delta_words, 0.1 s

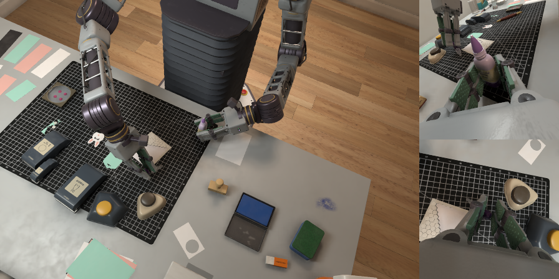R -111 883 401, 44 85 -29, -55 1 -83, 20. L 62 890 557, -90 40 -15, -16 0 99, 35. Camera 929, 8 86 50, 100 -9 0

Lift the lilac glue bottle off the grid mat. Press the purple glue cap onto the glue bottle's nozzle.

R right 2 up 25 away 2 tipaway 0 close 20 L up 12 tipaway 0 close 35
